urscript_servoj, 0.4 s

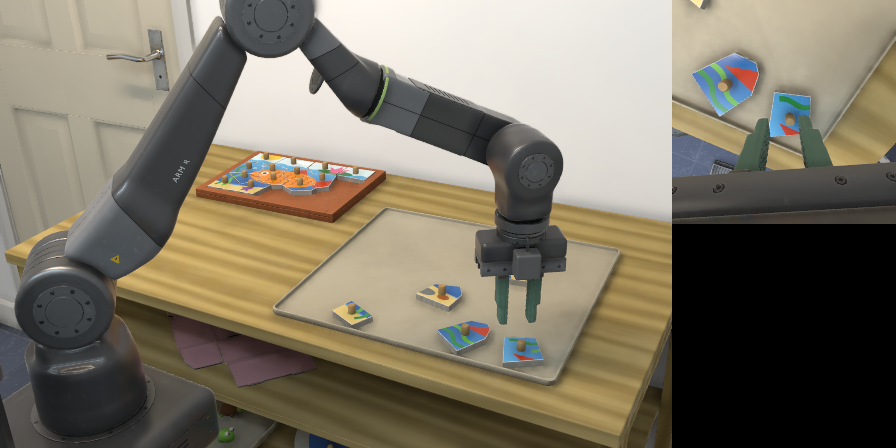R joints 47 47 69 1 64 -81, 410 -470 68, 1 1 -100, 56 -83 0, 28. Torso joints 408. Base. Camera -525 -791 683, 76 49 -44, 52 -85 -5
servoj([0.8217, 0.8231, 1.2075, 0.0104, 1.1113, -1.4217])
rq_move(190)
set_torso([0.408])
set_base([0.000, 0.000, 0.0000])

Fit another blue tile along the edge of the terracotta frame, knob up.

servoj([0.8412, 0.8584, 1.2044, 0.0067, 1.0784, -1.4936])
set_base([0.000, 0.000, -0.0002])
